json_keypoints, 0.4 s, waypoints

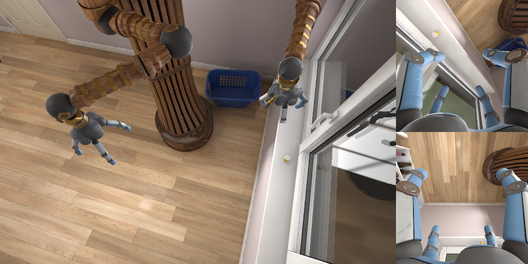R 519 -497 412, 0 0 -100, 0 100 0, 195, tips 0 -110 179, 109 0 179, 0 109 179, -109 0 179. L 744 281 342, 5 18 -98, -59 -79 -18, 123, tips 0 76 179, 66 0 179, 0 -66 179, -66 0 179. Camera 1035 -262 1247, -38 14 -91, 48 87 -6
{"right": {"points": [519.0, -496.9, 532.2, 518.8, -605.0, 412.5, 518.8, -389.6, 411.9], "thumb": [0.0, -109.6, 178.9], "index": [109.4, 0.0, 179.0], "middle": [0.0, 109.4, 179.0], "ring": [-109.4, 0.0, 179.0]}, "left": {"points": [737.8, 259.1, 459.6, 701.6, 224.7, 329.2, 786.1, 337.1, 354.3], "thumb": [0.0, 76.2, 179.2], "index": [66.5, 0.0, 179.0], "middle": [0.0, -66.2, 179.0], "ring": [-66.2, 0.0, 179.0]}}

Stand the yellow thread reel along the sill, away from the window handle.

{"right": {"points": [519.4, -496.7, 531.9, 519.2, -604.6, 412.1, 519.3, -389.2, 411.8]}, "left": {"points": [758.5, 214.3, 409.8, 729.2, 210.0, 281.2, 813.9, 274.8, 306.5], "thumb": [0.0, 58.6, 179.2], "index": [47.5, 0.0, 179.1], "middle": [0.0, -47.3, 179.1], "ring": [-47.2, 0.0, 179.1]}}
